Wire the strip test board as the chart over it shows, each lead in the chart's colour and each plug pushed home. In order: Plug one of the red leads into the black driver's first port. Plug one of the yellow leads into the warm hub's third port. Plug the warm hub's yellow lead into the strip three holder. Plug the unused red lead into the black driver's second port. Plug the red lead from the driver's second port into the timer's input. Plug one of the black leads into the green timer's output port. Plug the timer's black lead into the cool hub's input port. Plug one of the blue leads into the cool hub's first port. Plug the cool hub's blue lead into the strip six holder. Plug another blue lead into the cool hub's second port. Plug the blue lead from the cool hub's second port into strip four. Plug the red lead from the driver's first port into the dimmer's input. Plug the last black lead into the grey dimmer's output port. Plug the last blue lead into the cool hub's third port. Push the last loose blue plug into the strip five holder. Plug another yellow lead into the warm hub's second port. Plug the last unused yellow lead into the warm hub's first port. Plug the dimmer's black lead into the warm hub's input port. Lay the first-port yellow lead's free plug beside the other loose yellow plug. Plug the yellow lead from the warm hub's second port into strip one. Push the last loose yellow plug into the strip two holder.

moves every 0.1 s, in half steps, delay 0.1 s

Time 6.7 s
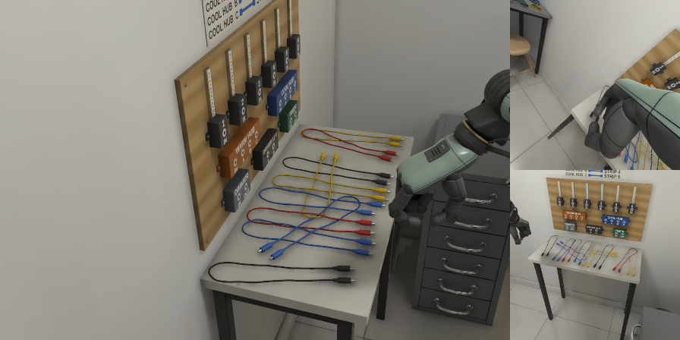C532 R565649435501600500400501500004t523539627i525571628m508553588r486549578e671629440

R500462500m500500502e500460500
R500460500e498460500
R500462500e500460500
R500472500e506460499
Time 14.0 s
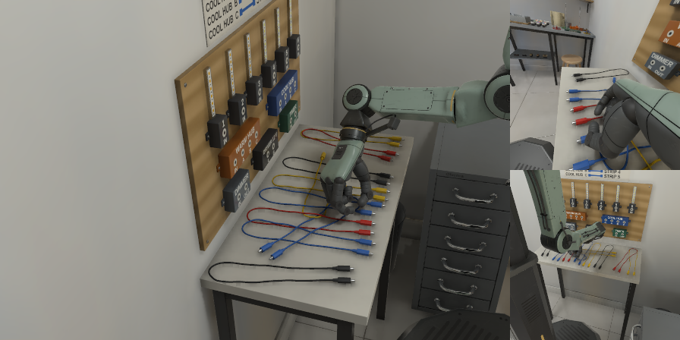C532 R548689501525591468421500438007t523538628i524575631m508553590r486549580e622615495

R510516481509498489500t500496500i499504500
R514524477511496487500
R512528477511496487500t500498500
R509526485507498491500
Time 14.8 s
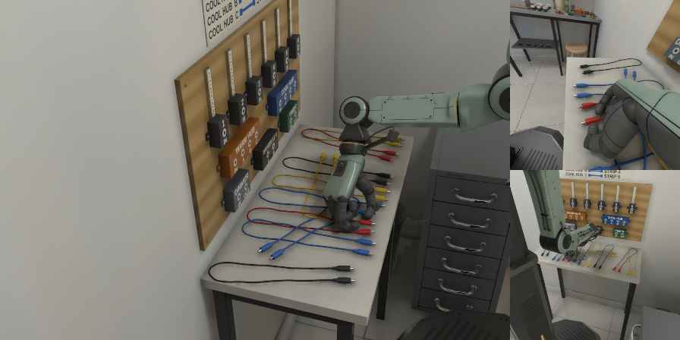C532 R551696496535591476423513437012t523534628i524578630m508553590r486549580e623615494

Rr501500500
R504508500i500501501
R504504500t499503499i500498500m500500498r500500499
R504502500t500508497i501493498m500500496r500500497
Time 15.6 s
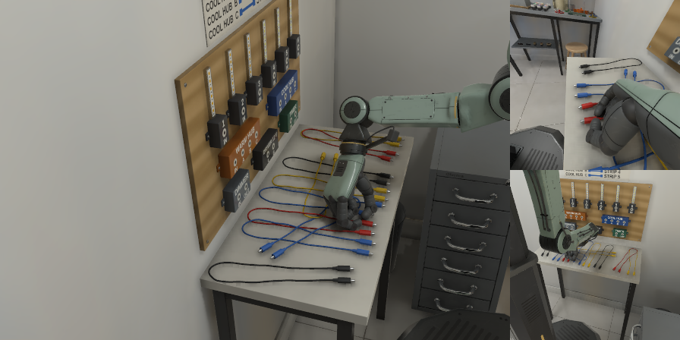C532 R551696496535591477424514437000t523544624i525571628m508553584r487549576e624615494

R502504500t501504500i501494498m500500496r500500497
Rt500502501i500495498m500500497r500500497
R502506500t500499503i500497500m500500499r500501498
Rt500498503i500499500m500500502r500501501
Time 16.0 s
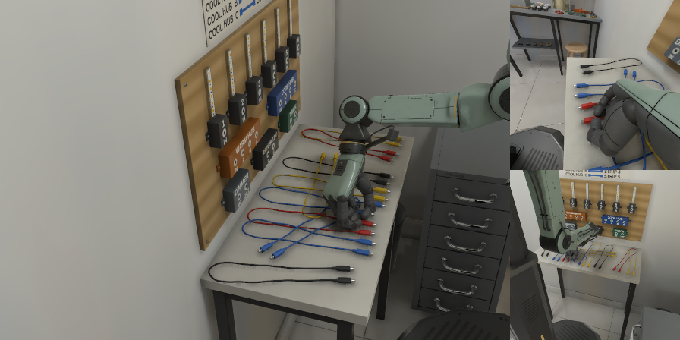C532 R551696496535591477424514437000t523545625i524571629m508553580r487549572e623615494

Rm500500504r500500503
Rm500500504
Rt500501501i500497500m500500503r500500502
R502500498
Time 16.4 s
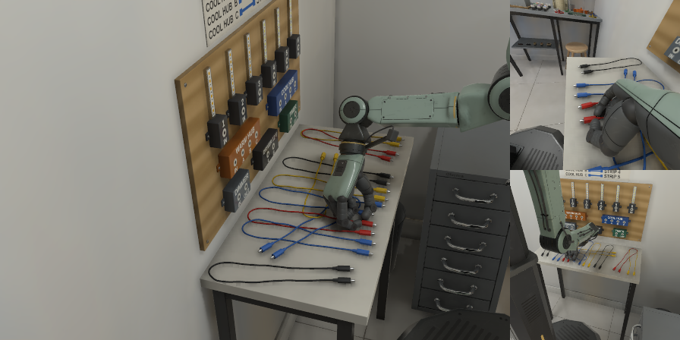C532 R551696496536590477424514437000t523543627i524571629m508553584r487549574e623615494

R502492498
R502484500
R500472500t500503499i500497499
R500470500t500503499i500497499
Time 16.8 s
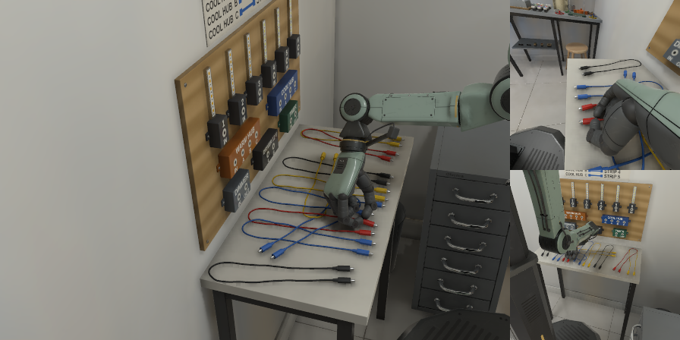C532 R551693496536590477424514437000t523544627i524569630m508553585r487549575e624615494

R500476500t500504499i500497499
R500486500t500498502i500501501m500500505r500499505
Rt500501502i500498502
Rt499502502i500497502
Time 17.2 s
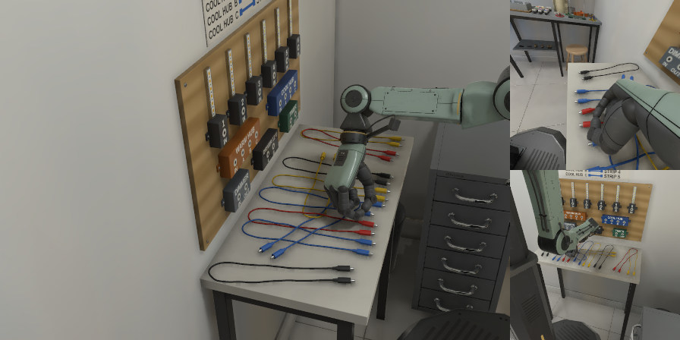C532 R551689496535591477423514437000t523546628i525567630m508552587r487549578e625615493

Rt500498500i500501500
R500492502500500504500t500493500i499507499
R499484506499500512500t500490500i499510499
R497486510498502516500t500493500i499507500
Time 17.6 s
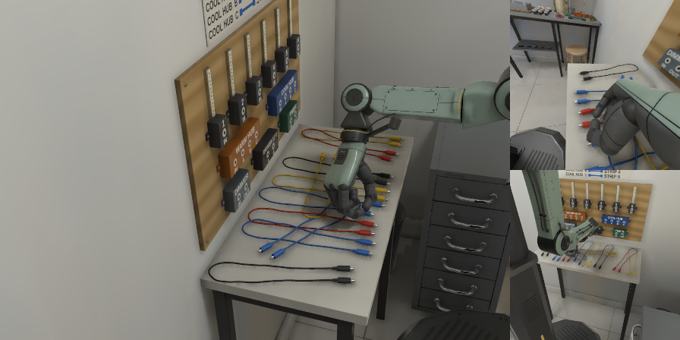C532 R551688496533591477423512437000t522543629i524570630m508553589r487548580e626615493

R494494517498506518500
R494506517500506516500
R497518510501506512500
R498516504
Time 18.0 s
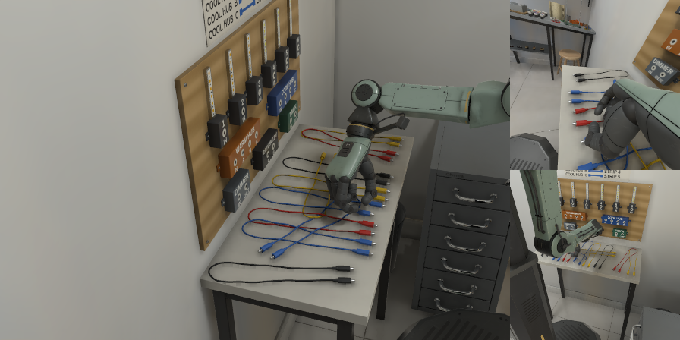C532 R549687499521595475420501440007t522538628i524575630m508553589r487548580e629615491

R498506502502502502500
R498500502
hold
hold
R503506494500502500500t500497500i500504500
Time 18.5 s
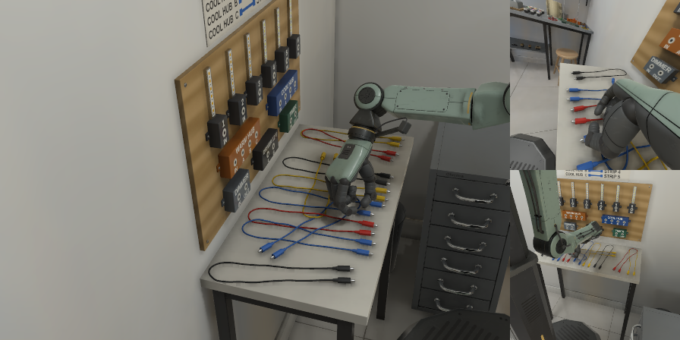C532 R549689500519595475419500441007t522538629i524575630m508553589r487548580e630615490

R511514485502506498500
R514522479502508498500t500497500
R516526478502508498500
R513528485502506498500
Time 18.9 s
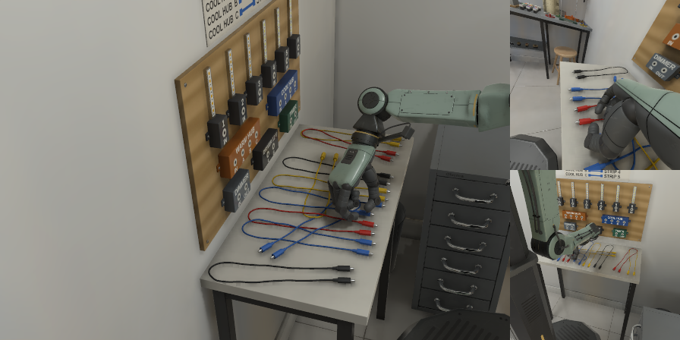C532 R551692497519595475417502444012t522535628i524579630m508553589r487548580e633615488

R505524491502504498500t500501500
R502514498t500501500
R500506500t500504499i500496499m500500499r500500498
Rt501509497i501491497m500499496r500500496
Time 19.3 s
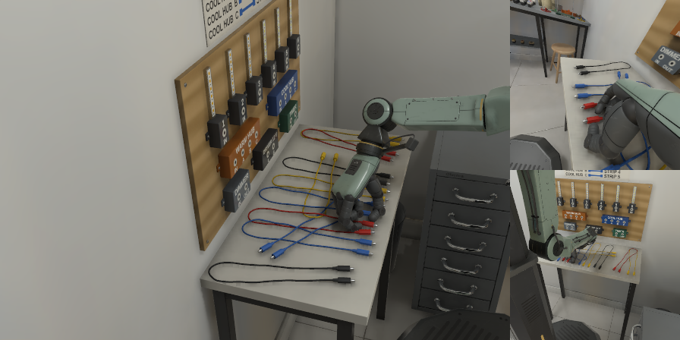C532 R552697495520595476415504447012t522535628i524579630m508553589r487548580e634615488

Rt501513495i502487495
Rt501511496i502490496m500500496r500500496
Rt500504499i500497500m500500496r500500497
Rm500500496r500500497
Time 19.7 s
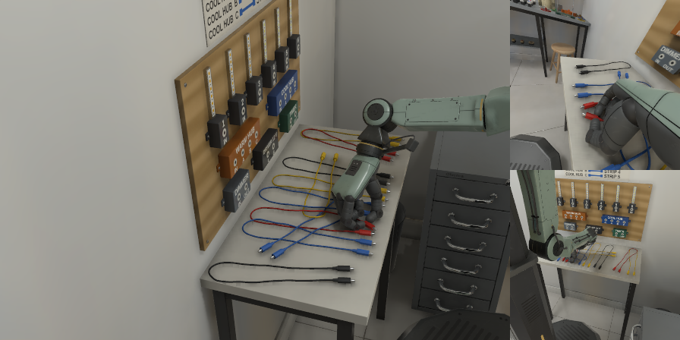C532 R552697495519595476415504447000t523544626i525570627m508552585r487548576e634615488

Rm500500496r500500497
Rt501508496i502492496m500500496r500501497
Rt501510495i502490495m500500496r500501497
Rt501514494i502486494m500501497r500501497
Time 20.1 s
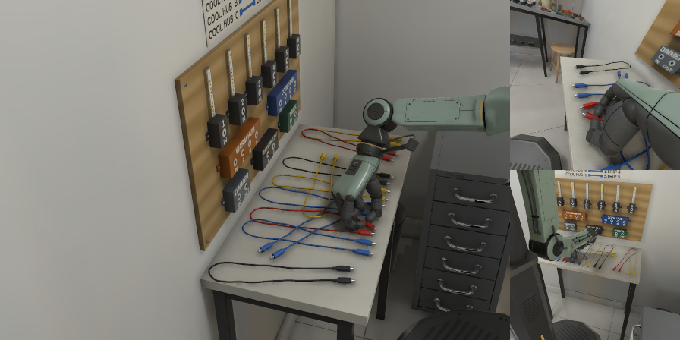C532 R552697495519595476415504447000t523544626i525570628m508552580r487549571e634615488

Rt501514494i502485493m500501498
Rt501516493i503484492m500502498r500501498
Rt502516491i504483490r499502499
R500496500t502518491i504482490
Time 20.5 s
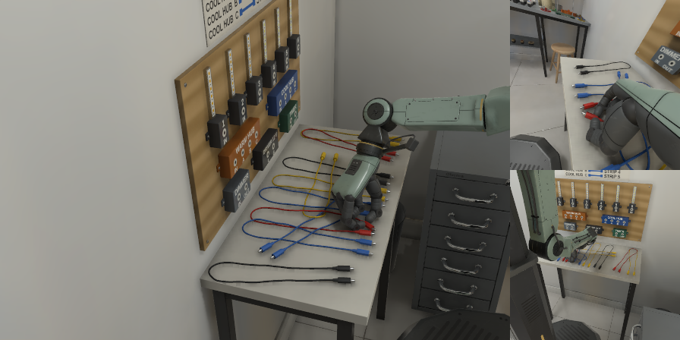C532 R552697495519595476415504447000t524545626i525570629m508553576r487550568e634615488

R500490500
R500480500i504482489
R502472500
R500472500
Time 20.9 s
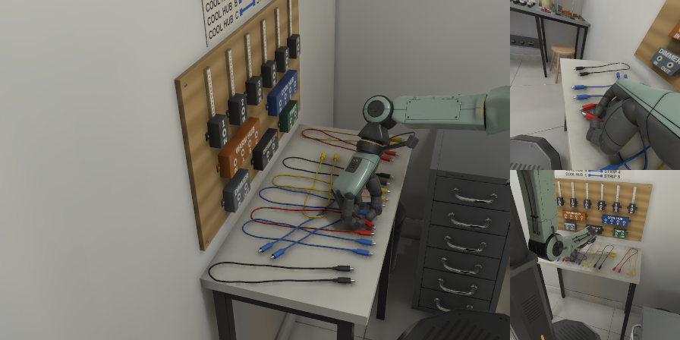C532 R552694495519595476415504447000t523546627i524570630m508554576r486552568e635615487

R500478500
R500486500
hold
hold
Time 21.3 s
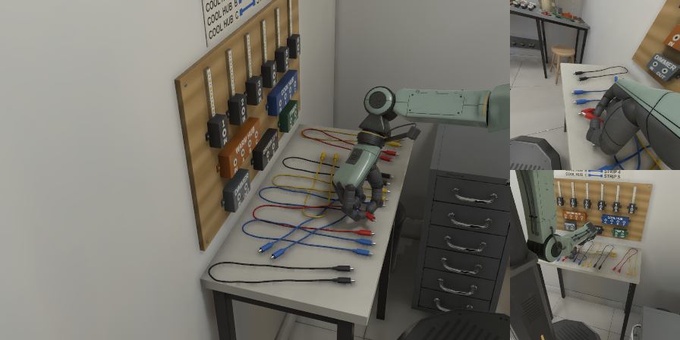C532 R552689495519595476415504447000t523546627i524570630m508554576r486552568e636615486

R500494500498506498500
R498488500496512496500
R494482503495522492500
R489476507495532488500
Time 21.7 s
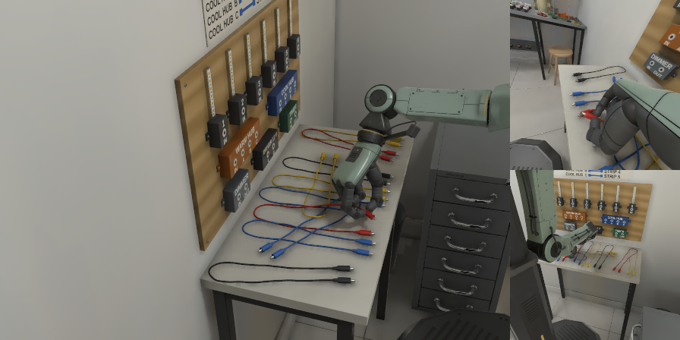C532 R552688495520594474413504451000t523546627i524570630m508554576r486552568e637615486

R481476514494542484500
R472478523494550482500
R465480528496556480500
R461482532498560478500
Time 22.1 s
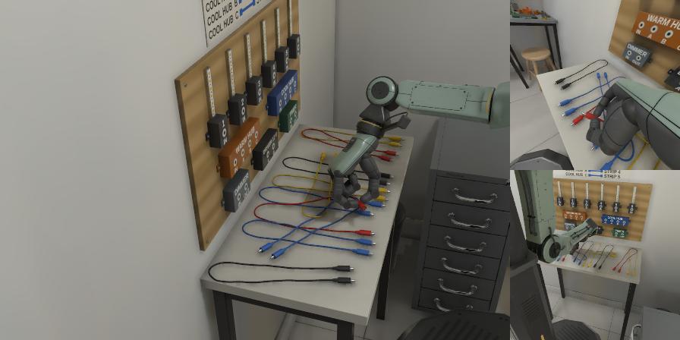C532 R548683497520591463403513479000t523546627i524570630m508554576r486552568e638614485

R461484532498562478500
R461486534498562480500
R459486534500560482500
R459486534502560484500
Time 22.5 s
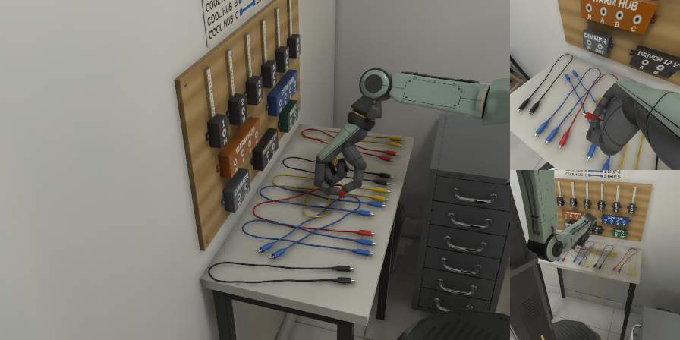C532 R539679504515587452408529524000t523546627i524570630m508554576r486552568e636615487

R461488532503560486500
R461488532505560489500
R461486532507560489500
R463488530509560491500
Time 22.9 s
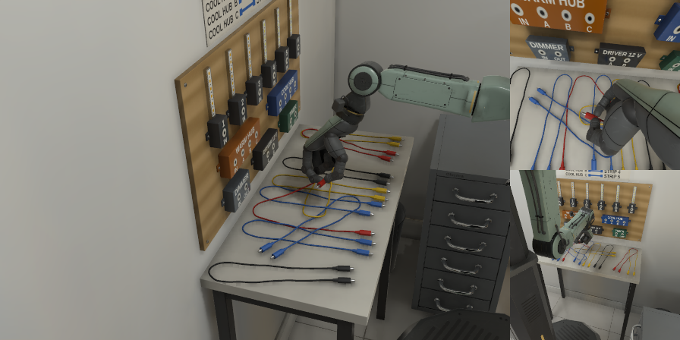C532 R530676512502586450432538563000t523546627i524570630m508554576r486552568e632615490

R463488530509562493500
R465488528512560495500
R464488526514560497500
R466490525514560499500
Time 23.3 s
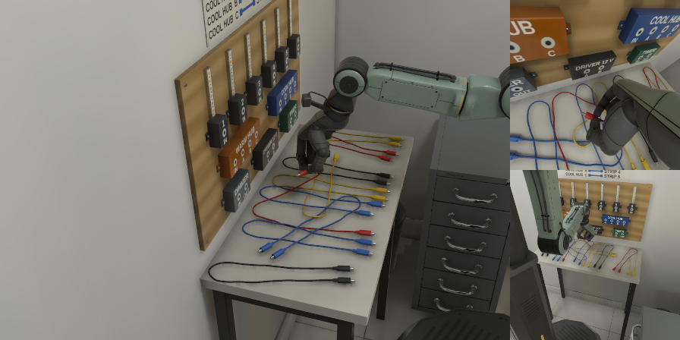C532 R521674519485590459470535588000t523546627i524570630m508554576r486552568e626615493

R466490525514560501500
R468490523516560502500
R472490519516554502500
R477492514514546503500
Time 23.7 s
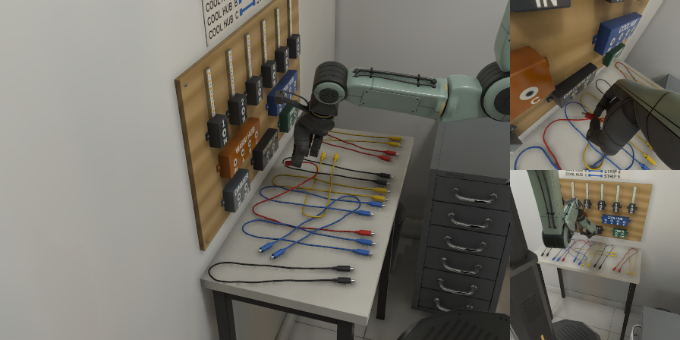C532 R513671525470593480513525596000t523546627i524570630m508554576r486552568e615615494

R483496510510534503500
R491498507506520501500
R496498504
R500498500500502500500
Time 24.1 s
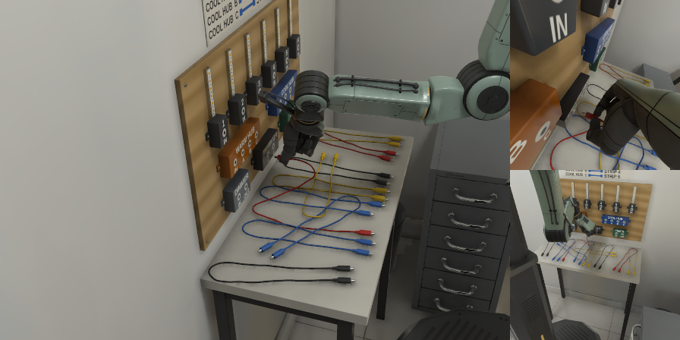C532 R509670528465594496538518591000t523546627i524570630m508554576r486552568e607614494

hold
R500500500
hold
Rt501517491i504481488
R498500500
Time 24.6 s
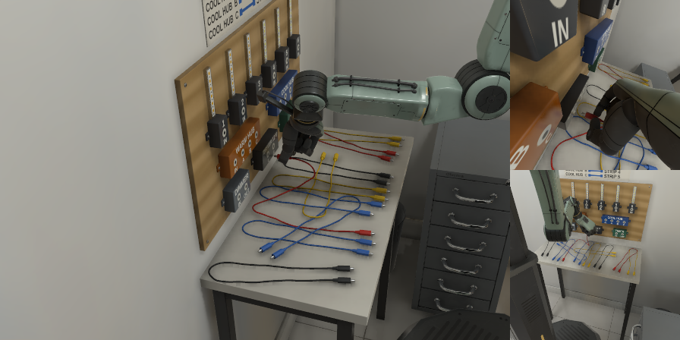C532 R509670529465594497539518590000t523546627i524570630m508554576r486552568e606613494

R494500503502502504500
R490500505503502506500
R492502505502502504500
R492500503
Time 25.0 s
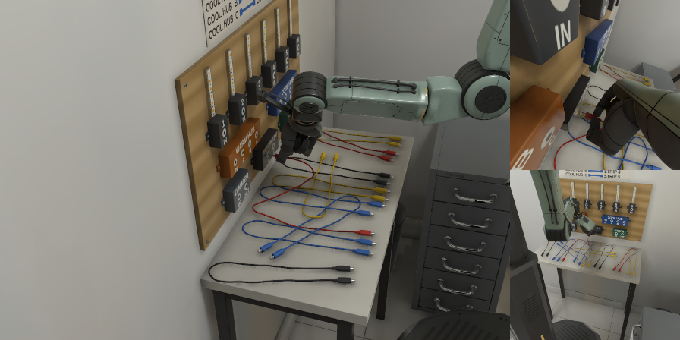C532 R507670529462593498539518590000t524546628i525569630m508554576r486552568e606613494

R490498503500500502500
R486498505
R486498505
R488498505
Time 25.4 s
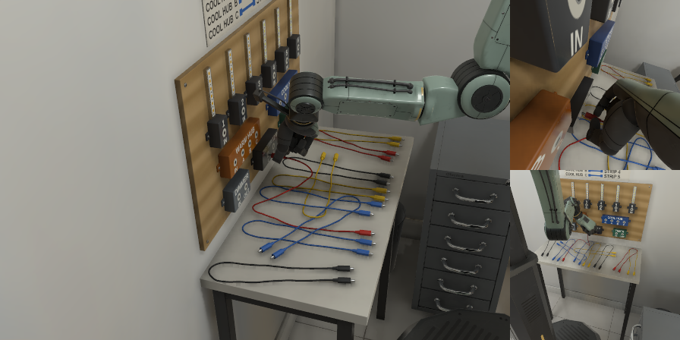C532 R505670530462592499539518590000t523546628i525569630m508554576r486552568e604613494

R486498505
R486498505
R484498506
R482498506
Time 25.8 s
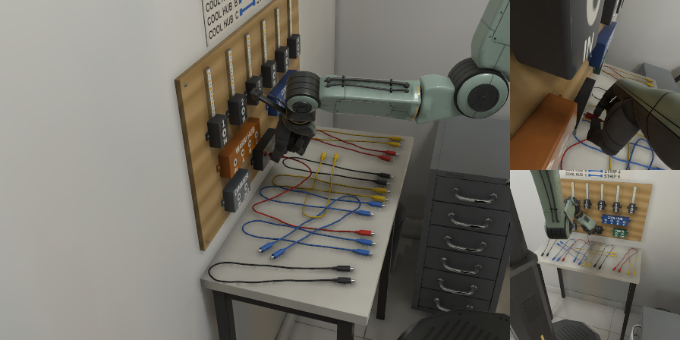C532 R504670531462592499540518590000t522546627i525570630m508554576r486552568e602613495

R482498506
R482498506
R480498506
hold
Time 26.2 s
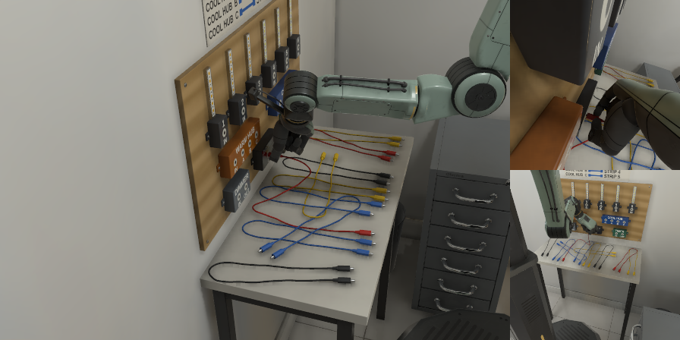C532 R502670531462592499540518590000t520546627i525570630m508554576r486552568e601612495

R486498503
hold
hold
R490500503t503511495i502487492
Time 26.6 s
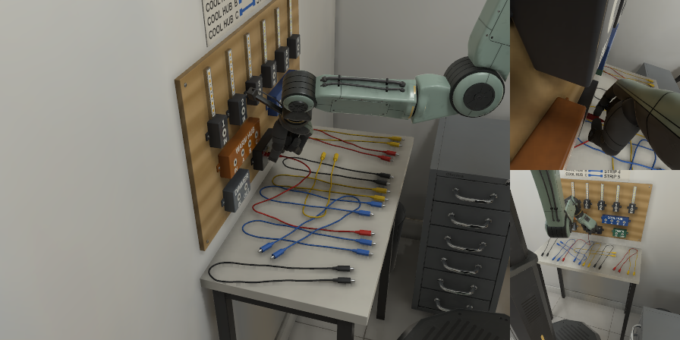C532 R502670532462592499540518590000t520546627i525570630m508554576r486552568e600612495

R492500501t501503499i501497499
R494500501t500499500i501500500
R494500501500500500500i500501500
Rt500499500
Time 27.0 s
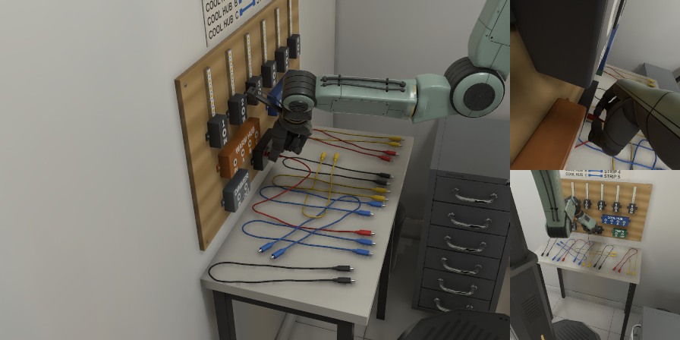C532 R502669532461592499540518590000t520545627i525571631m508554576r486552568e601612495

R502500500t500498500i499501500
R520496500504504502500t501496500i500503500
R543494504506508503500t500495500i500504500
R570496513507516505500t501496501i500503500m500499503r500499503
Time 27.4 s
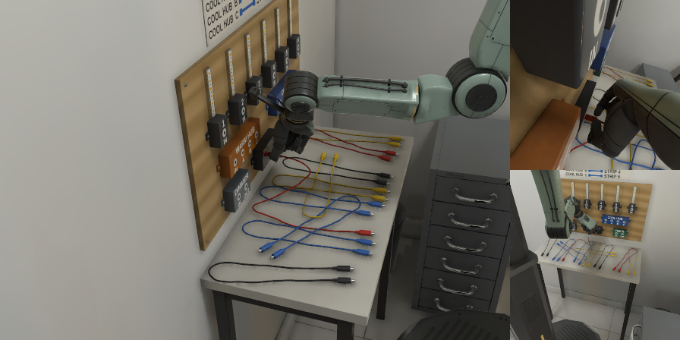C532 R504669532461592502542516589003t520542627i524573631m508554576r486552568e602613495

R591502525507526507500i500501500m500499506r500498505
R602512538505534508500t501498501m500500507r501498507
R605520548503542506500t501499501m500500507r501499506
R596530557502550504500m500500506r500499506
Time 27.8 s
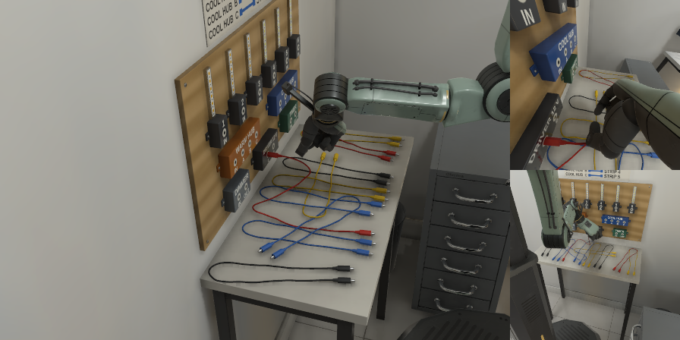C532 R524670539457589514559516579007t521538628i524575631m508554582r486549574e617615494

R583536562502556500500m500499506r500499504
R563540564501562494500t501499500
R543544564501562488500r500500501
R523544554500554484500
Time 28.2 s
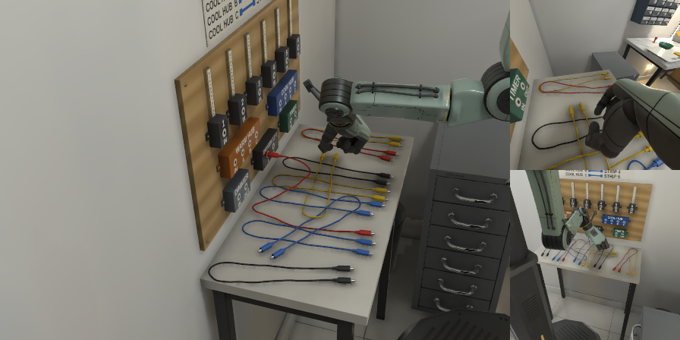C532 R541678553468589531587515547007t522538629i524575631m508553589r487548579e619615494

R512542543502544484500
R507536531502536484500
R504530522503526486500
R501520512503514490500
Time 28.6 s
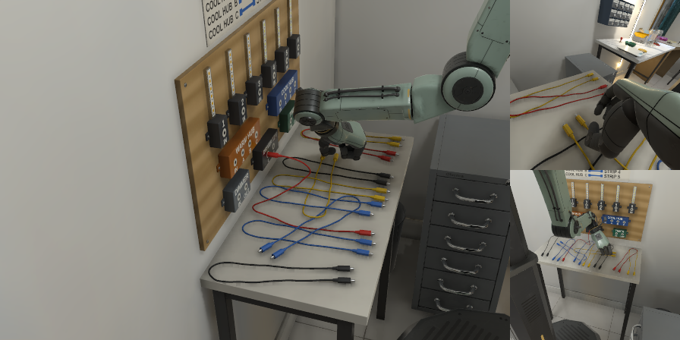C532 R545687562490591539598503518008t522537629i524575631m508552589r486549579e601612501

hold
hold
hold
R500500500
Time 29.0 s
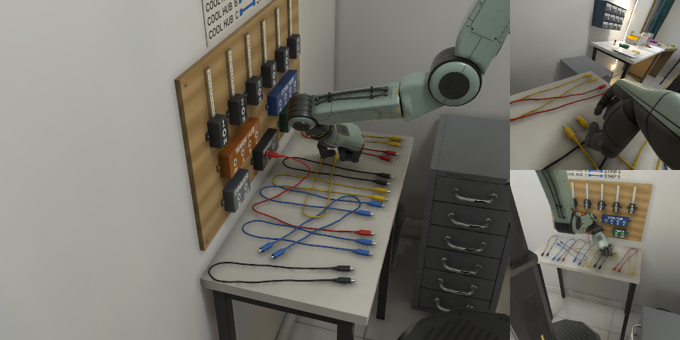C532 R546689563494591541599500514008t522537629i524575631m508552589r486549579e595610504

R500502502
R497508510498502502500
R496512519498502504500
R494520523500502504500
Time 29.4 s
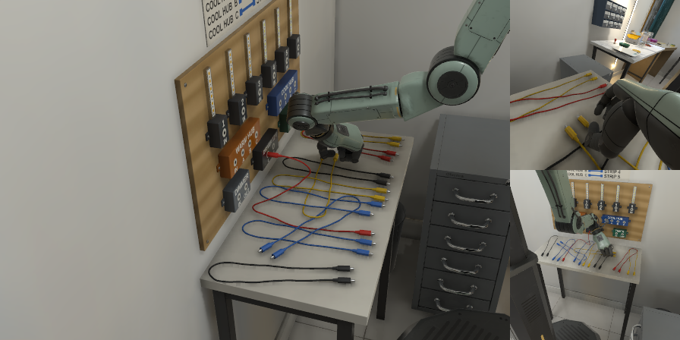C532 R545690565494591540599501513008t522537629i524575631m508552589r486549579e594610504

R496526522500502504500
R495522515
R499516506
R508510499500506500500
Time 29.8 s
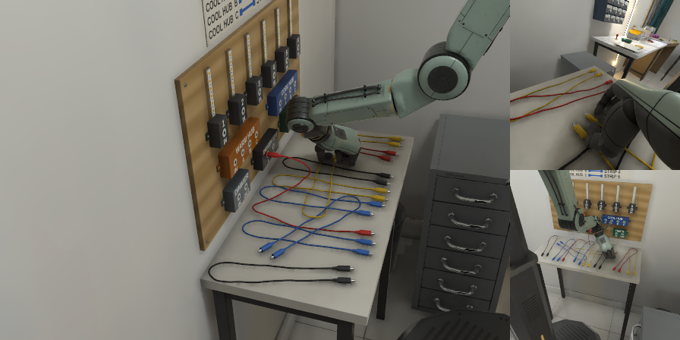C532 R544695569492591540599503512008t522537629i524575631m508552589r486549579e591608507

R516506494500510500500
R510504497
R504506500t500502500i500498500
Rt500502499i500498499
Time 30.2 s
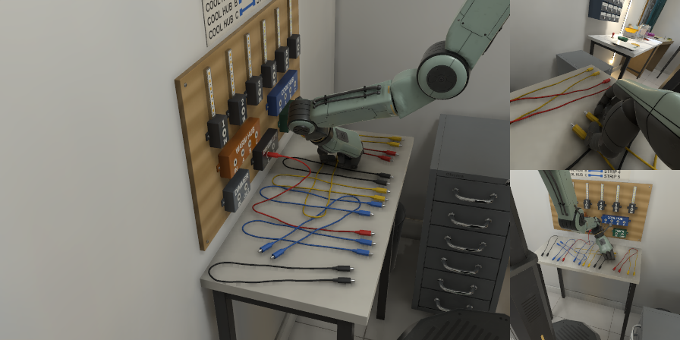C532 R546696568494591541600503508008t522537629i524575631m508552589r486549579e590608508

Rt500506498i500495498m500500498r500500498
R500504500t500510496i501492496m500500496r500500496
Rt501513494i502489495
Rt502518491i503485492m500500496r500500497
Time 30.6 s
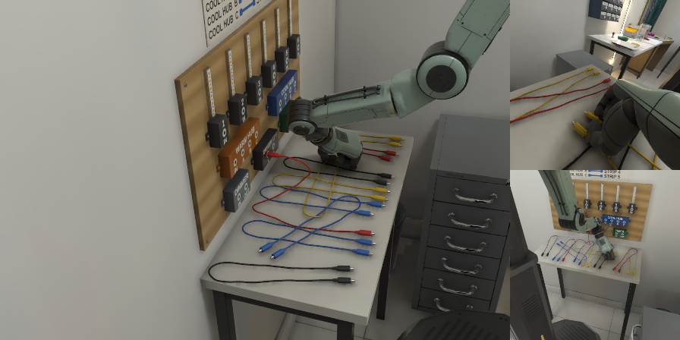C532 R546697568494591541600503508000t523543627i525570628m508553586r486549576e590608508

Rt502517492i503485492m500500496r500500497
Rt502517492i503484492m500500496r500500497
Rt502518491m500500496r500501497
Ri503483491m500500496r500501497
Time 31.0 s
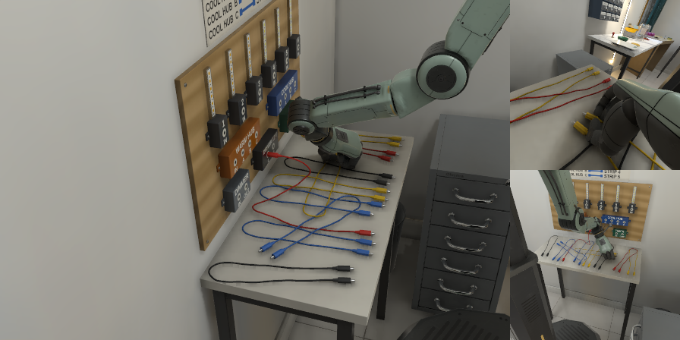C532 R546697568494591541600503508000t523544627i526569629m508553581r486549573e590608508

R502502500t502519490i502482490m500500496r500501497
R502496500
R502490500m500501498r500501498
R500478500t502518490r500501498
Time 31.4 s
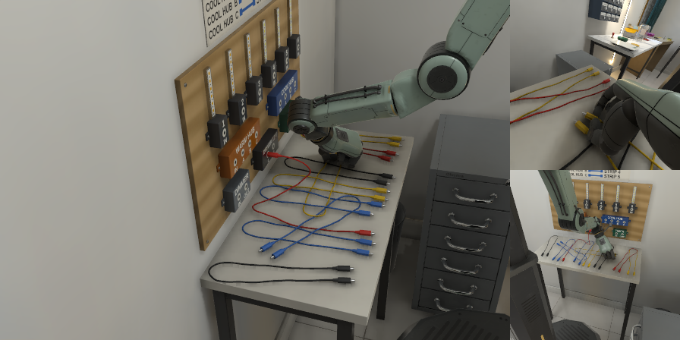C532 R546696568494591540600503508000t523545628i526569630m508553577r486550569e591608508

R500470500t502514493i501486492m500501498r500501498
R500474500t501509496i500490495m500501498r500501498
R500480500t501508496i500491495r500501499
hold
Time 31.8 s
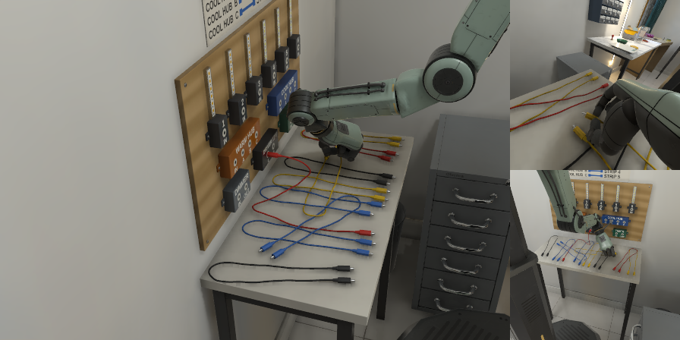C532 R546690568494591540600503508000t522545628i525569631m508554575r486551567e593609507

Rm500500501
R502500500
hold
hold
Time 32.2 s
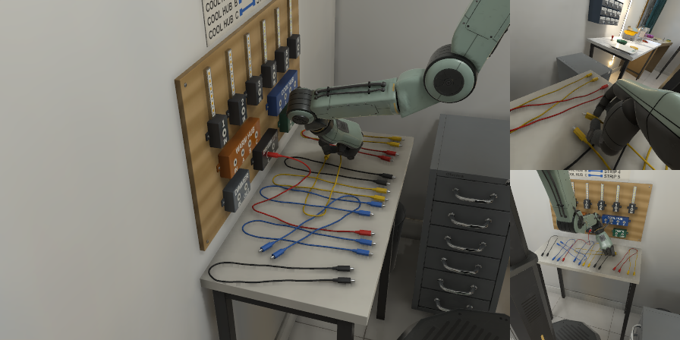C532 R546689568494591540600503508000t522545628i524569630m508554575r486552567e594609506

hold
hold
hold
R498488496498498502500
R495474488499492506500
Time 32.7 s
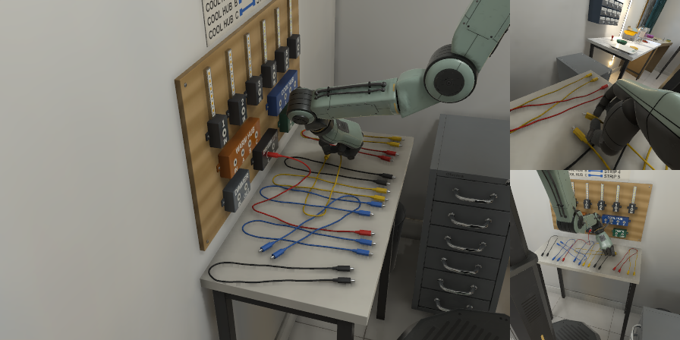C532 R547689568494591541600503508000t522545628i524569630m508554575r486552567e594609506

R489460475499484506500
R484448461499476506500t501511495i502489494r500500501
R477438450501466506500t502513494i503487493
R472436442501460506500t502515492i503485491
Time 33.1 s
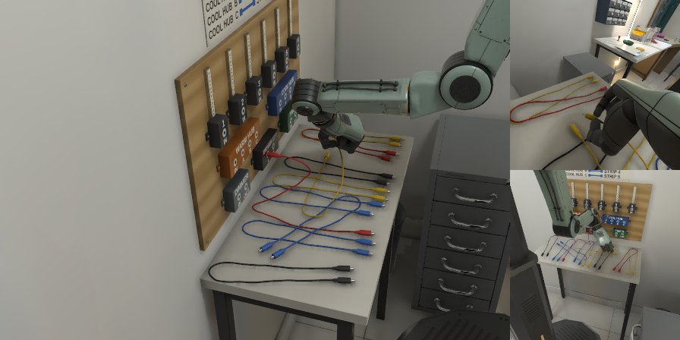C532 R544681563485591538598508519000t522545628i524569630m508554575r486552567e602612502

R465434433501458506500t502517491i503483490
R457434428500454504500t502518489i501481488
R448440427502452500500t503519488
R438446424504452498500i503481487
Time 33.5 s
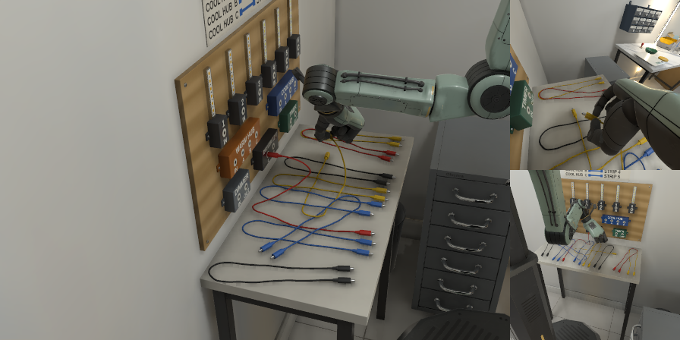C532 R536666548471590531586511549000t522545628i526569631m508554575r486552568e612614495

R432450422504452496500
R428456423503452492500
R426460425505456491500
R429466429503460492500
